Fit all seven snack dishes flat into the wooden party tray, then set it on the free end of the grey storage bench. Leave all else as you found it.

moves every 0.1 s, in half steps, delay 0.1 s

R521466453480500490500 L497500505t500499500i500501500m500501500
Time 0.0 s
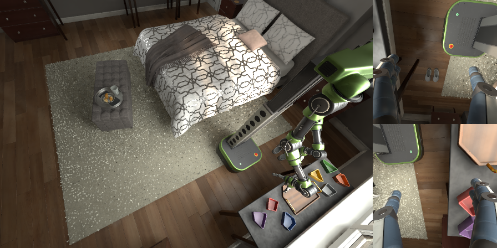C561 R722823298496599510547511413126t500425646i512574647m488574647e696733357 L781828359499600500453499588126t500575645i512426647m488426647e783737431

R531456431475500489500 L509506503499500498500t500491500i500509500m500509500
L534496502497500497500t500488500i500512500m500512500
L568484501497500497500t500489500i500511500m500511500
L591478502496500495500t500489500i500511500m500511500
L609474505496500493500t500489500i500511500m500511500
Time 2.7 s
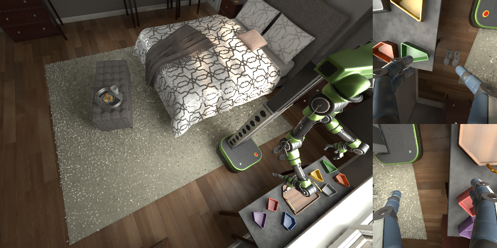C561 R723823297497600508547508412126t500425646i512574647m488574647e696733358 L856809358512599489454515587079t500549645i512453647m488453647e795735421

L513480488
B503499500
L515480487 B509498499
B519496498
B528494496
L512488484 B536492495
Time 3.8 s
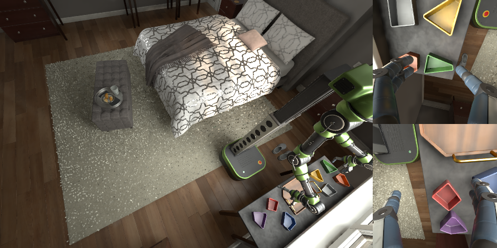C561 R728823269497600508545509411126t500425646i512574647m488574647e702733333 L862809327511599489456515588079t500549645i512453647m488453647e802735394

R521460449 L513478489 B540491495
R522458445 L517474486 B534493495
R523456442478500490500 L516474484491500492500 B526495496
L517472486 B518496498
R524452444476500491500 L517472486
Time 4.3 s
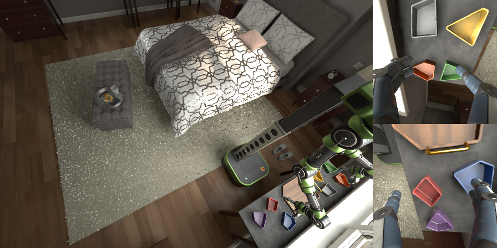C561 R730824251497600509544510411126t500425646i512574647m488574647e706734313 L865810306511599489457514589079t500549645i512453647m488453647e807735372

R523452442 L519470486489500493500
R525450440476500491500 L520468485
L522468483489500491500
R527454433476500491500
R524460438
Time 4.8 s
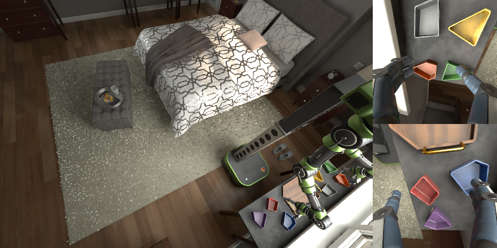C561 R731822250497600506544507410126t500425646i512574647m488574647e706733313 L866808306512598487457517589079t500549645i512453647m488453647e807735371

R519466448483500493500 L512486486
R516468459 L508488491494500496500
R515466462 L507486496
L509482495494500496500
hold
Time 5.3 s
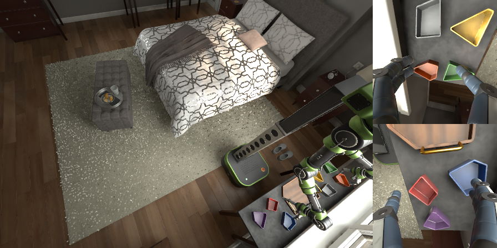C561 R730823250497600508544508410126t500425646i512574647m488574647e706733313 L866809306512599488457516589079t500549645i512453647m488453647e807735371

L515480487
hold
R516460459479500492500t500507500i500493500m500493500 L511478494491496492500t500492500i500508500m500508500
R509450474471498488500t500512500i500488500m500488500 L509472508486486490500t500487500i500512500m500512500
R502436487462496485500t500511500i500489500m500489500 L507466523483474487500t500488500i500512500m500512500
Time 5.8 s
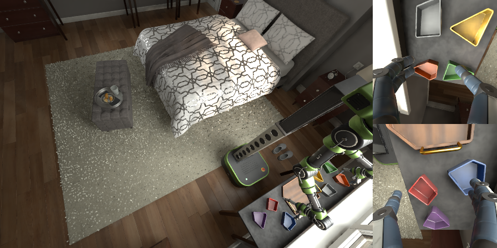C561 R731822250498600506544506410123t500429646i512569647m488569647e706734313 L866808306512598487456517588072t500545645i512456647m488456647e807735371

R500424487455492483500t500511499i500490499m500490499 L510468530481464487500t500488500i500512500m500512500
R499418484455486485500t500511500i500489500m500489500 L511474534484458490500t500488500i500512500m500512500
R500418475460480488500t500511500i500489500m500489500 L513484534487456494500t500488500i500512500m500512500
R499428465470472493500t500512500i500488500m500488500 L513494534491456499500t500488500i500512500m500512500
R499446456482464497500t500511500i500489500m500489500 L511500534494456502500t500497499i500503499m500503499
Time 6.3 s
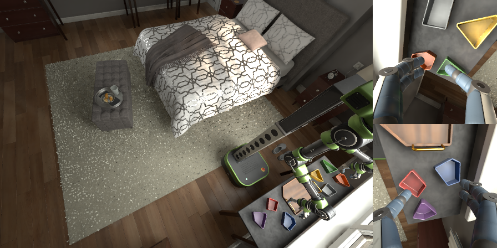C561 R730807247508597479551478417088t500447646i512552647m488552647e699737331 L868803313523596483435528571034t500526645i512474647m488474647e801736379

R497468451494460502500t500511500i500489500m500489500 L507504536497456503500t500487496i500511497m500511497
R498486448503458501500t500511500i500488500m500488500 L506504538497456503500t500499500i500501500m500501500
R497496446508460499500t500512500i500488500m500488500 L506504540497456503500t500488497i500509498m500509498
R497498444504460494500t500512500i500488500m500488500 L508504539497456505500t500503502i500499501m500499501
R497494444499460490500t500512500i500488500m500488500 L508506539500456506500t500495499i500504499m500504499
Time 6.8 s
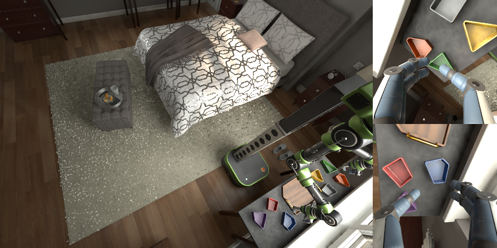C561 R730803236515597484575478437049t500466646i512533647m488533647e701736324 L870803321526596489414528542013t500514643i512484645m488484645e799737382

R495488445491460486500t500513500i500488500m500488500 L510508537500456506500t500505503i500498502m500498502
R497482453487466485500t500504499i500497499m500497499 L510508539501456504500t500504501
Rt500514495i500489497m500489497 L510506539501454504500
R500482481t500504500i500495500m500495500 L510504539501454502500i500499500m500499500
Rt500512497i500491498m500491498 L510504539498454501500
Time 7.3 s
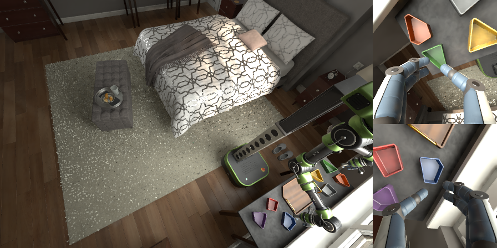C561 R729803230525596486584471455023t500481644i512521645m488521645e701735321 L872804327525597497404525514020t500520645i512482647m488482647e798737382

Rt500497502i500501501m500501501 L510504539497456499500
Rt500505499i500495499m500495499 L508504539499456498500
Rt500495502i500502501m500502501 L508502533499462498500
Ri500501501m500501501
L502502514499490498500
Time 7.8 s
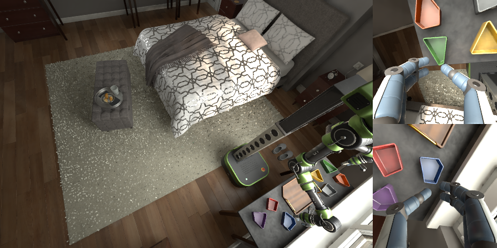C561 R729803230525596486584471455016t500483644i512517646m488517646e701735321 L874804334525597505405526483021t500520645i512482646m488482646e796737384

L501504508
hold
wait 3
R503484489 L499504509
R503486489 L499506511
hold
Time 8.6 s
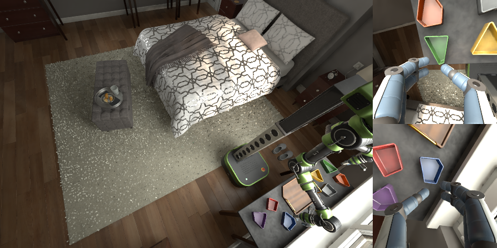C561 R729804230525596486584471455020t500480645i512518646m488518646e701735321 L874804335526596505405526481021t500520645i512482646m488482646e795737384

hold
L501504508
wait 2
R501484489 L500506506
R501492489e526492424 L500512506e559506467
R501506489e526506424 L500526506e559520467
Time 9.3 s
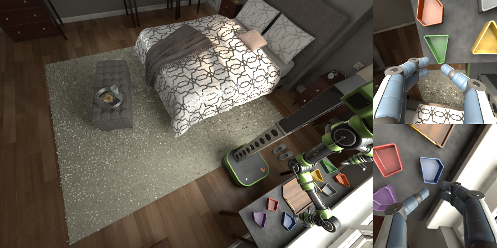C561 R729804230525596486584471455020t500480645i512518646m488518646e701736321 L874804335526596505405526481021t500520645i512482646m488482646e795737384

R501524489e526522423 L500542506e559536467
R501540491e527530422 L501556504e559546467
R501552491e527534420 L501566504e559550467
R501552491e527534422 L501566504e559550467
R501548491e526534423 L500560506e557550467
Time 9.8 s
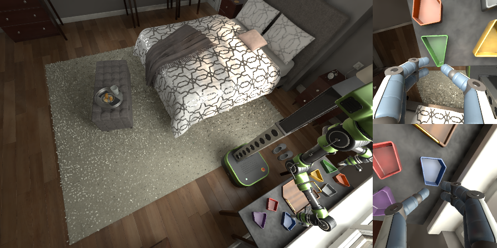C561 R729812230525596485584471455021t500480645i512518646m488518646e701743321 L874813335526596505405526481021t500520645i512482646m488482646e796744384

R500542494e526534424 L500556506e555550468
R500540494e526534424 L500554506e555550468
R500540494497500499500e526534424 L500554506e555550468
R500542494e526534424 L499554504e555550468
R500544494e526534424 L499556504e555550468
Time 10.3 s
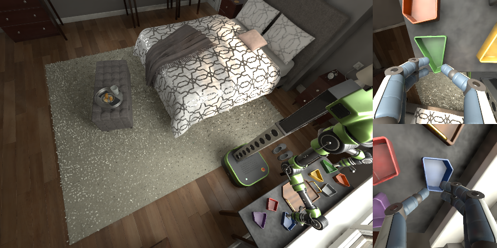C561 R729824230525596486584471455021t500480645i512518646m488518646e701754321 L874825335526596505405526481021t500520645i512482646m488482646e796756384

R500542494e525534427 L499554504e553550468
R502542493e526534429 L500554506e553550468
R500540494e524536429 L500550506e552550471
R500532494e524536431 L500542506e552550471
R500518494e524522431 L499528504e552536471
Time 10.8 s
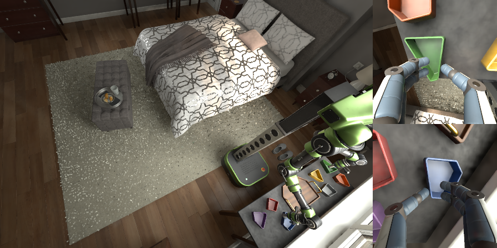C561 R729836230525596486584471455021t500480645i512518646m488518646e701765320 L874836335526596505405526481021t500520645i512482646m488482646e796767384

hold
hold
hold
L500520506
L502534506
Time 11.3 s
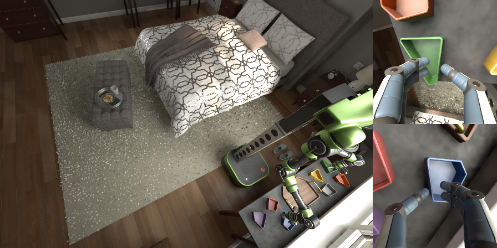C561 R729839230525596486584471455021t500480645i512518646m488518646e701770320 L874839335526596505405526481021t500520645i512482646m488482646e796772384

L500546506
L500546506t500497500i500504500m500504500
L500540506t500496500i500505500m500505500
L499532504
L499522504t500496500i500505500m500505500
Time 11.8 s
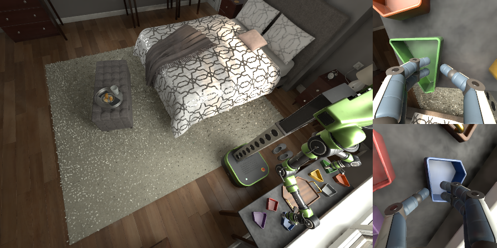C561 R729839230525596486584471455021t500480645i512518646m488518646e701770320 L874847336526596505405526481016t500518645i512484647m488484647e797772383

L499516504t500496500i500505500m500505500
Lt500496500i500505500m500505500
Lt500496500i500505500m500505500
Lt500501500i500505500m500505500
Li500505500m500505500
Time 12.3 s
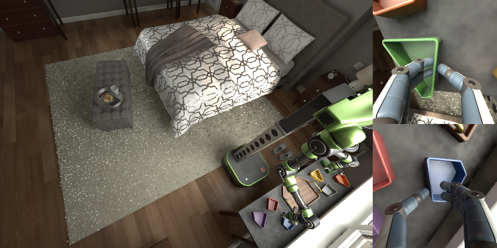C561 R729839230525596486584471455021t500480645i512518646m488518646e701770320 L874849335526596505405526481004t500513645i512491647m488491647e798772383

Lt500489495i500508496m500508496
Lt500476487i500517490m500517490
Lt500468480i500523485m500523485
L499498504t500471482i500523486
L499476504
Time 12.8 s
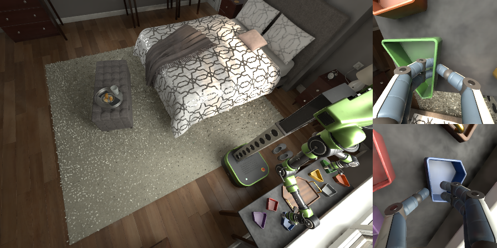C561 R729839230525596486584471455021t500480645i512518646m488518646e701770320 L874850335526596505405526481000t500510643i512494646m488495646e798772383

L494448502500502500500
L486422496499512498500
L474408490497522497500
R499494496 L459414484496532493500
L452430480494540489500
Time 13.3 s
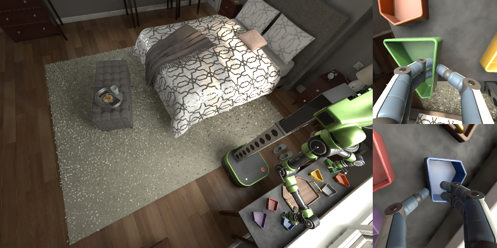C561 R729839230525596486584471455021t500480645i512518646m488518646e701770320 L870834333528596501404528491000t500510643i512494646m488494646e793772386

L447452477494544487500
L448470475494546487500
L448484475497546490500
L447494473498546494500
L445500473499548496500
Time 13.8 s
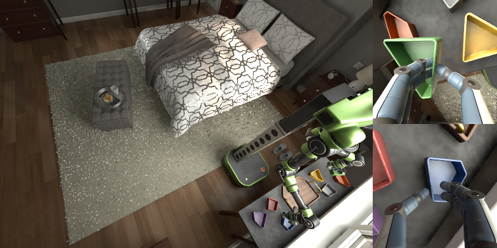C561 R729839230526596486584471455021t500480645i512518646m488518646e701770320 L859826326533593488409535522000t500510643i512494646m488494646e786771392

L447502473499548496500
L448504475499548496500
L450504474499546496500
L448504475499548496500
L449504472499548496500
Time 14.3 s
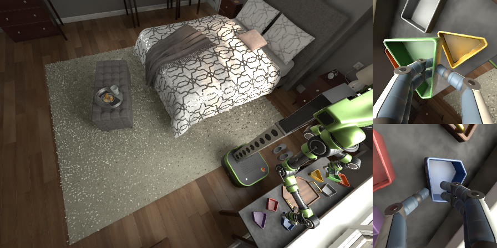C561 R729839230526596486584471455021t500480645i512518646m488518646e701770320 L849826320530593477422538549000t500510643i512494646m488494646e785770396

L449504472501548496500
L451504472501548496500
L449502472501548497500
L449502472499548498500
L451502472499546498500t500473484m500523486
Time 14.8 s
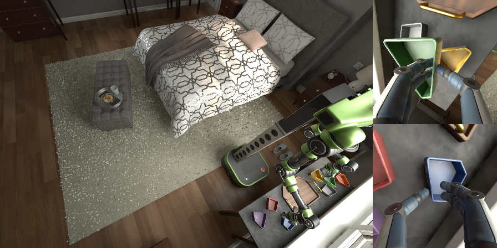C561 R729839230526596486584471455021t500480645i512518646m488518646e701770320 L837826312521592467448539576000t500510643i512494646m488494646e787770400

L450504470499546498500
L450504470499548498500
L450504470499548498500
L452504469499548496500
L452504469499548496500
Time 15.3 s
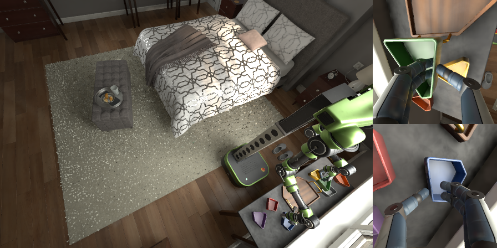C561 R729839230526596486584471455021t500480645i512518646m488518646e701770320 L827826306511592462475540588000t500510643i512494646m488494646e790770400

L452504469501548497500
L452502467501548497500
L451502465501548497500
L452502467501548497500
L451504465502548499500
